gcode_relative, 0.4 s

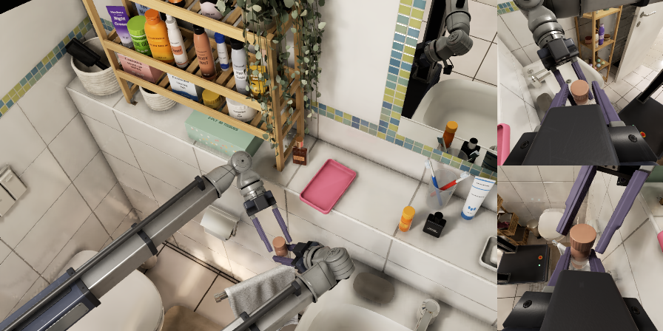R 663 -241 6, 7 73 -68, 99 -13 -3, 33. L 665 -233 61, -48 -76 -45, -84 55 -4, 46. Camera 153 -597 1393, 43 35 -83, 52 -85 -9

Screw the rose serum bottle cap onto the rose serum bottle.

T1 G91 G1 X0.0 Y-0.8 Z8.3 A1.9 B-2.3 C-15.3 S17.6
T2 G91 G1 X-0.7 Y-2.9 Z8.0 A-0.8 B2.8 C14.7 S45.8
